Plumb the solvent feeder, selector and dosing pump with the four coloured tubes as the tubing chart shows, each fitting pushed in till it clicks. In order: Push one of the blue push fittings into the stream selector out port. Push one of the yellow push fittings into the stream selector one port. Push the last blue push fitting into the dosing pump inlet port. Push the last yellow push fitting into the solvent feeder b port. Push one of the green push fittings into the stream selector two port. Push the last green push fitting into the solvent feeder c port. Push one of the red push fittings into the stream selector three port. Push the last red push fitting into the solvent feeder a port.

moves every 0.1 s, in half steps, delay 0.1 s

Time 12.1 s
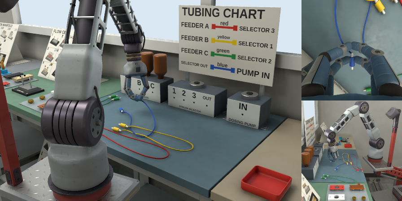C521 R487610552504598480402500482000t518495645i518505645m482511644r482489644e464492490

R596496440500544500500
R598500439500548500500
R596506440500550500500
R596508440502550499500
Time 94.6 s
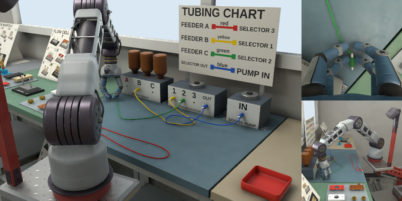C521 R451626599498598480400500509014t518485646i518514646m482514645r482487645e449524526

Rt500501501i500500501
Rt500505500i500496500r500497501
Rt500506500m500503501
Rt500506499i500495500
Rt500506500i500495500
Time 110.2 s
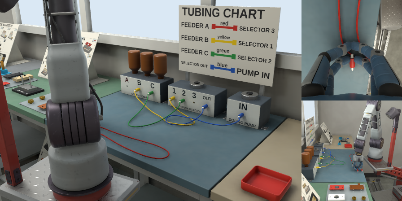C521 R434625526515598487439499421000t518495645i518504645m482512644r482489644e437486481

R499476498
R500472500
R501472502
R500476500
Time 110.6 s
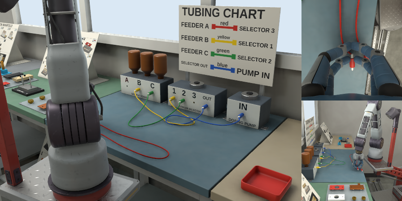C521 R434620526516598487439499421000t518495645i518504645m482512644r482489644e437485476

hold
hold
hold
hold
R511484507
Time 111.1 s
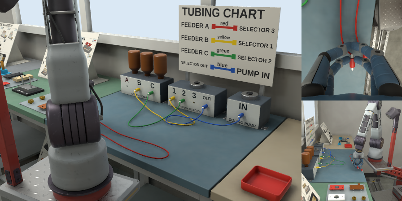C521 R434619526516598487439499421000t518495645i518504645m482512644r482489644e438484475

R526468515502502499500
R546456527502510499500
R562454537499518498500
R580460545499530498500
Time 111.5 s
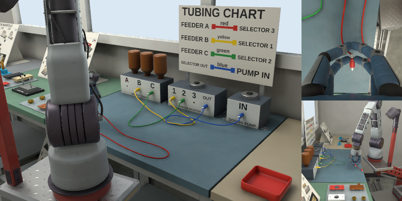C521 R442611531515598486434500425000t518495645i518504645m482512644r482489644e442483473

R589472550499538498500
R595488554500548500500
R596496550500552500500
R602500540500554497500
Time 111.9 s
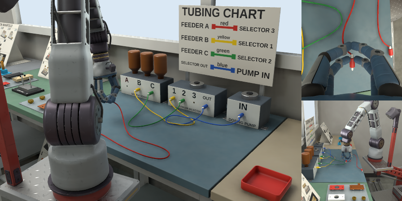C521 R460607541510598482414499449000t518495645i518504645m482512644r482489644e449485480

R605502529500554497500
R607504515499556498500
R608504501500556500500
R608504488502554499500
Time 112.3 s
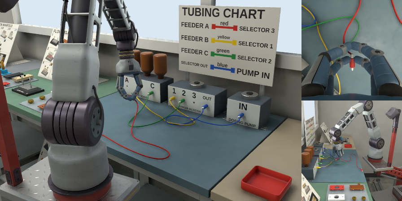C521 R481608545503598478401499485000t518495645i518504645m482511644r482489644e460489485

R607506478502554499500
R606508474499556498500
R606508471499556498500
R604512475499554498500
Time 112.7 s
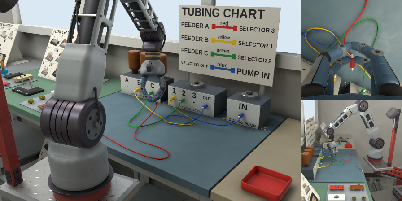C521 R503609540495598479403500524000t518495645i518504645m482511644r482489644e471492486

R605516482500554500500
R600524494500550500500
R589526503500544500500
R566524510499536498500
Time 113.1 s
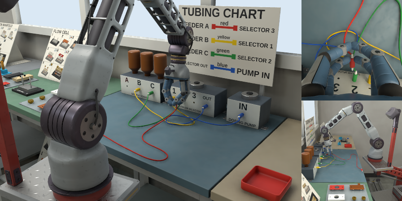C521 R523613538487597482417499556000t518495645i518504645m482511644r482489644e484497488

R544518512499526498500
R521510509502514499500
hold
R500500500
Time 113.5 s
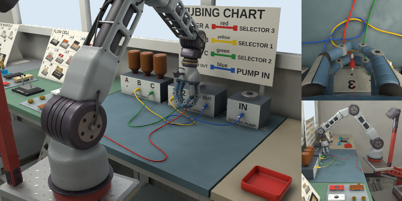C521 R528616540485598484425500566000t518495645i518504645m482511644r482489644e489501490

hold
hold
R507500505
R512500508500500497500
R513500510
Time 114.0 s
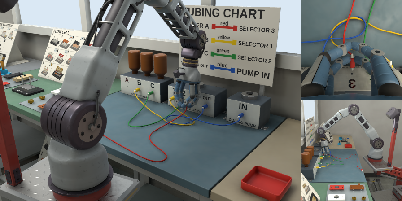C521 R530616541486598484425500566000t518495645i518504645m482511644r482489644e489501490

R506500508
R506502508
R506500508
R508500509
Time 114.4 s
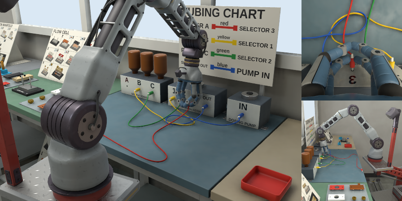C521 R531616543487598484425501566000t518495645i518504645m482511644r482489644e490502491

R508500509
R509500511
R510500512
R512500514
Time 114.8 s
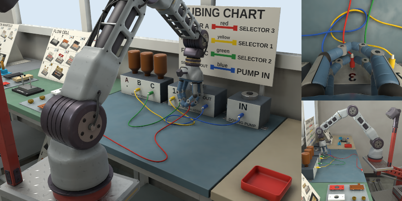C521 R532616544486598483425501566000t518495645i518504645m482511644r482489644e491504493

R512500514
R509498511
R506498508
R501500502
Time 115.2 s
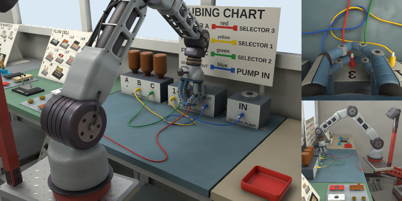C521 R533616545486598483425501566000t518495645i518504645m482511644r482489644e491504493

R497500497
R497500497
hold
hold
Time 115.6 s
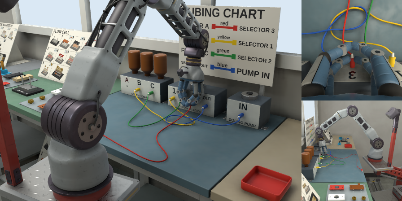C521 R533616544487598484425501566000t518495645i518504645m482512644r482489644e491504492

Rt500520487i500470479m500470483r500530482
Rt500507495i500487491m500484493r500515493
Rt500491501i500507500m500502501r500498501
Rt500486502i500516502m500508502r500491502
Rm500509502r500490502
Rm500509502r500491502
Rm500503501r500497501
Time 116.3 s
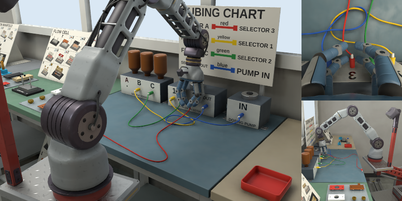C521 R533616544487598484425501566020t518482647i518518646m482519646r482481646e491503492

Rt500499500
R495490497
R488474489
R466460479500494500500
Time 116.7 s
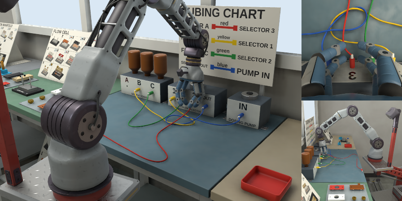C521 R532615544487598484425501566024t518480647i518520647m482521647r482479647e490502491

R439460471500486500500
R412466467500476500500
R395480468500466500500
R386490470500456500500
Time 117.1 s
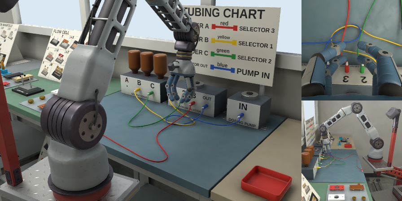C521 R519608538489598483418501557024t518480647i518520647m482521647r482480647e478492483

R382496474498448501500
R383498476498446501500
R381500477498446501500
R383500476500446503500
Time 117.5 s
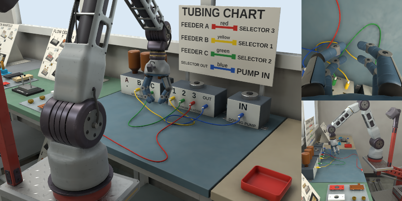C521 R495607532496598480403501524024t518480647i518520647m482521647r482480647e464486477

R381500477500444503500
R381500477500444500500
R381500477500444500500
R381502477498446501500
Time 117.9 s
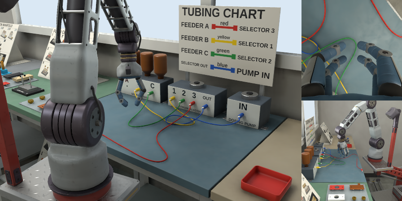C521 R471607527504598480401501485024t518480647i518520647m482521647r482480647e453482470

R383502476500446503500
R383506476500446503500
R383512476500446503500
R388524479498448501500
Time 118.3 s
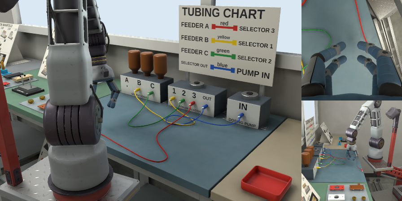C521 R448608522511598482414501449024t518480647i518520647m482521647r482480647e444480465

R400536480498452501500
R422540485498460501500
R446536488500470503500
R469526494501480502500
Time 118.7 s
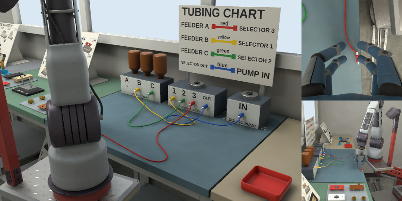C521 R430614518517598486435500424024t518480647i518520647m482521647r482480647e437482468

R486514499
R497504500
hold
hold
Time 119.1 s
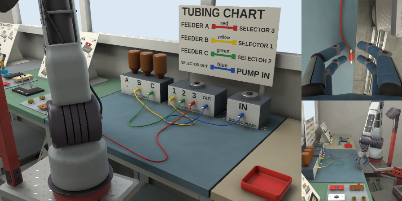C521 R427617518517598487440500420024t518480647i518520647m482521647r482480647e436482469

R504512502500500503500t500503500i500496500m500496500r500505500
R505526503t500504499i500494498m500494498r500506498
R505536503t500512496i500482493m500481493r500519493
R504538502t500502500i500498500m500498500r500501500
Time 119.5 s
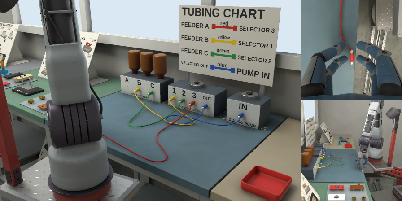C521 R428620518516598487440499420016t518483646i518516646m482516646r482484646e435483473

R503532500t500505499i500494498m500493498r500507498
R500524500t500496502i500507503m500507503r500492503
Ri500505502m500506502r500494502
Rt500500501i500502502m500505502r500496502
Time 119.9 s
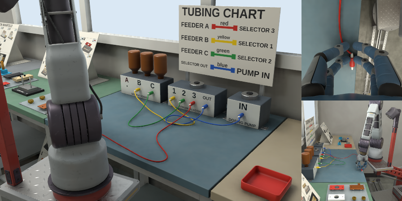C521 R428625518516598488440500420008t518487646i518512645m482513645r482487645e434485476

R500506500t500503501i500498502r500497502
Rt500504501i500496501m500503502
Rt500505500i500495500
Rt500506500i500494500
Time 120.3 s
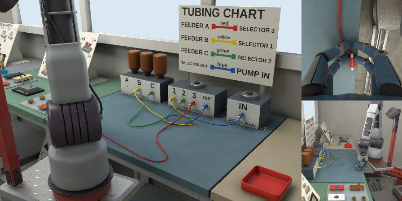C521 R428625518516598488440500420006t518489647i518511647m482514645r482487645e434485476

Rt500506500i500494500
Rt500501499i500498499m500501501r500499501
Rt500506496i500490494m500492497r500508497
R500510500t500515491i500477486m500479490r500521490
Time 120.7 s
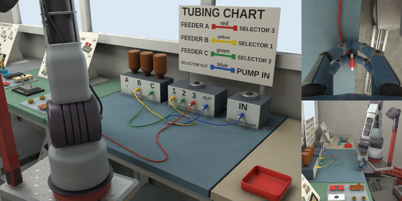C521 R428625518516598488440500420000t518494646i518506646m482514645r482487645e434485476

R500514500t500523485i500467477m500467481r500533481
R500514500t500524485i500466476m500466480r500534480
Rm500467481r500533481
R500506500
R500494500
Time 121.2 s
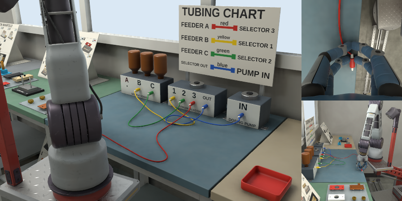C521 R428626518515598488440500420000t518496645i518505645m482512643r482489644e434485477

R499484498
R500474497
R500472500
R501472502
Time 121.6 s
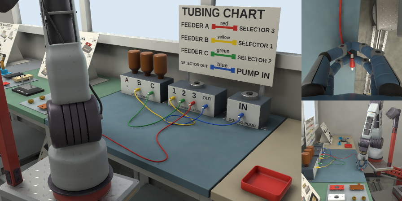C521 R428622518516598487440500420000t518496645i518505645m482512644r482489644e435484473

R500478500
hold
hold
hold
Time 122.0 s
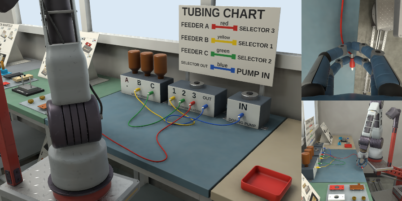C521 R428619518516598487440500420000t518496645i518505645m482512644r482489644e436483471

hold
R505484512
R509468526500502500500
R516456550500510500500
R521456569500520500500
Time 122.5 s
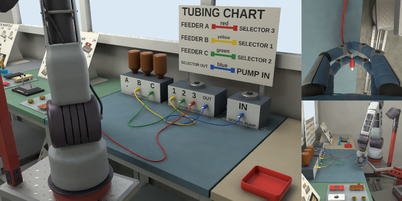C521 R430614523516598487438500422000t518496645i518505645m482512644r482489644e437482470

R529464588500534500500
R531478596500546500500
R532492604502554499500
R531500602502560499500
